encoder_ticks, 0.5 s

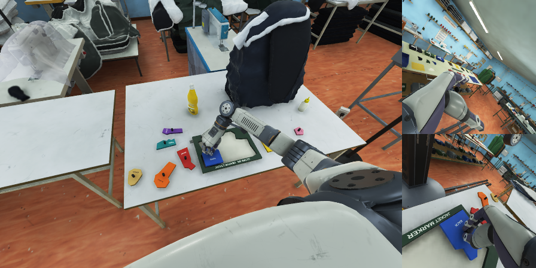R joints 29 36 -33 75 83 -89 -90, 477 -241 44, -5 3 -100, -27 96 4, 2, tips 15 36 124, 24 53 125, 6 55 125, -10 42 59, -21 40 53. L joints 47 30 36 133 -63 -88 70, 211 648 635, 31 94 -15, 94 -33 -12, 96, tips 15 12 123, 21 -106 124, 4 -106 125, -13 -107 122, -28 -104 102. Torso joints 682. Head -24 52. Camera 119 -30 711, 56 -25 -79, -40 -92 0
2374,2459,1673,2905,2997,1037,1019,2,15,36,124,24,53,125,6,55,125,-10,42,59,-21,40,53,2578,2390,2461,3563,1334,1051,2841,96,15,12,123,21,-106,124,4,-106,125,-13,-107,122,-28,-104,102,682,1780,2640

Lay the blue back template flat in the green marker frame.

2373,2451,1667,2894,2989,1043,1013,0,16,42,123,23,50,124,6,51,123,-10,42,58,-21,41,53,2578,2390,2462,3563,1334,1051,2840,96,15,12,123,21,-106,124,4,-106,125,-13,-107,122,-28,-104,102,682,1781,2640
